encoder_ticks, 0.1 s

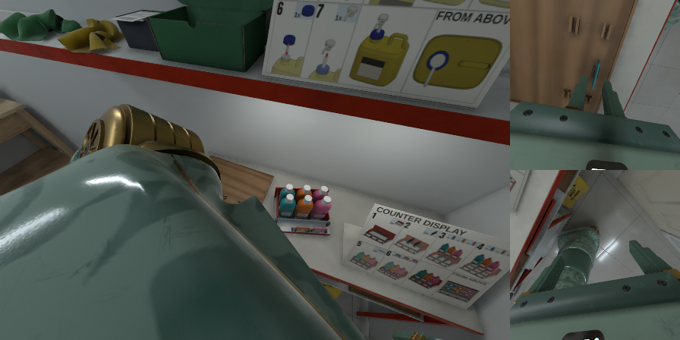R joints 17 43 -44 110 78 -110 81, 326 -249 187, 0 0 -100, 0 -100 0, 110. L joints -48 35 27 92 71 -73 -58, 73 548 96, 0 -1 -100, -82 -57 1, 26. Torso joints 619. Base. Head 57 51. Camera 54 64 791, 34 52 -78, 84 -55 0
2237,2540,1549,3303,2931,796,2969,110,1506,2451,2351,3094,2859,1215,1385,26,619,0,0,2048,2695,2634

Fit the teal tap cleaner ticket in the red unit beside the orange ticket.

2237,2539,1549,3302,2930,797,2968,110,1535,2437,2338,3043,2838,1239,1340,26,619,0,0,2048,2694,2634
